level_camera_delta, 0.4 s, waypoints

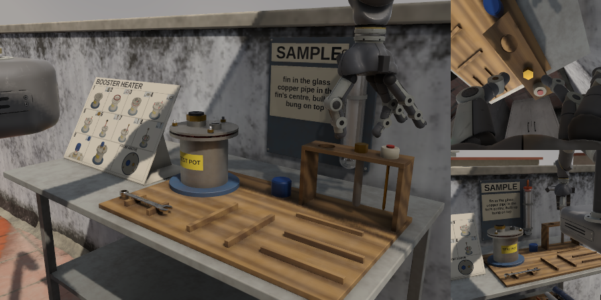R 287 175 845, -1 100 0, 97 1 25, 64, tips 0 -45 176, 30 124 157, 0 42 178, -30 124 157. Base. Camera 385, 0 26 97, 100 0 0

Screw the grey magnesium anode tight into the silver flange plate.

R506502497500489499500t500500500i500500500m500500500r500500500 B500500500
